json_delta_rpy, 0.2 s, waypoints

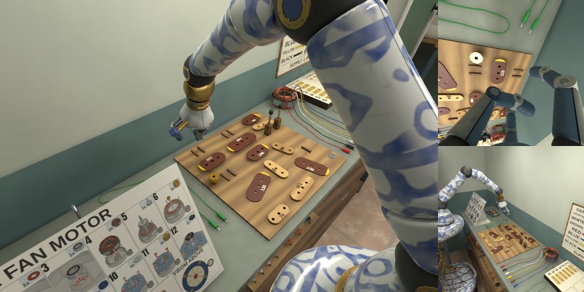R 603 -181 157, 22 -11 -97, 85 -46 25, 62, tips 0 28 102, 38 22 147, -38 22 147. Base. Camera 211 252 632, 43 -62 -65, -82 -58 0

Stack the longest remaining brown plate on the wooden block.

{"arm": {"position": {"x": -7.6, "y": -33.2, "z": 0.0}, "rotation": {"roll": -1.3, "pitch": -1.7, "yaw": -16.8}, "thumb": {"thumb_x": 0.0, "thumb_y": -0.1, "thumb_z": 0.0}, "index": {"index_x": 0.3, "index_y": 0.2, "index_z": 0.0}, "middle": {"middle_x": -0.3, "middle_y": 0.1, "middle_z": 0.0}}, "base": {"forward": 0.0, "left": -0.2, "turn_left": 0.0}}
